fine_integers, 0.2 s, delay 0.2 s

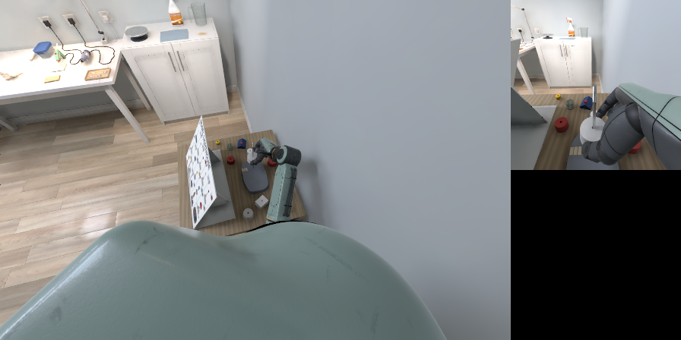R 516 350 887, -27 47 -84, 87 49 -1, 31, tips 20 21 148, 19 90 150, 8 54 76, -14 51 67. Base. Head 35 58. Camera 87 40 1609, 44 30 -85, 57 -82 0
51590,34958,88709,-13271,-22532,-3831,3134,1961,2135,14823,1918,8969,14960,794,5388,7573,-1353,5127,6705,0,0,0,6105,10107

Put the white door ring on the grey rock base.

51632,34988,81832,-12563,-22872,-3683,1645,2094,3422,14625,2087,7674,14768,793,5379,7599,-1351,5130,6698,-11,0,1,6087,10107
